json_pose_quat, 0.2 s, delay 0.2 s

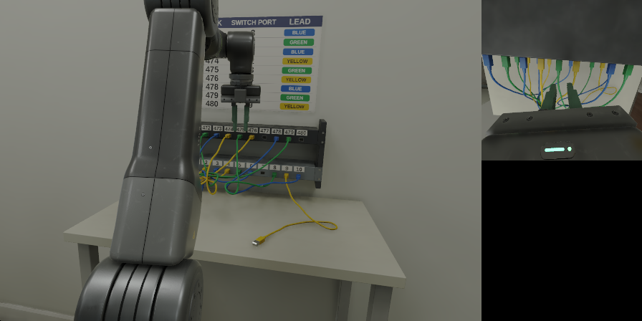R 609 206 1049, 11 5 -99, 48 -88 1, 20. Base. Camera -145 -244 1144, 84 50 -22, 51 -86 3
{"arm": {"position": [0.609, 0.206, 1.049], "rotation": [0.012, -0.967, -0.246, -0.058], "gripper": 0.020}, "base": [0.000, 0.000, 0.000]}

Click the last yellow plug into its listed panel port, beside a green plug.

{"arm": {"position": [0.542, 0.147, 1.055], "rotation": [0.025, -0.860, -0.508, -0.043]}}
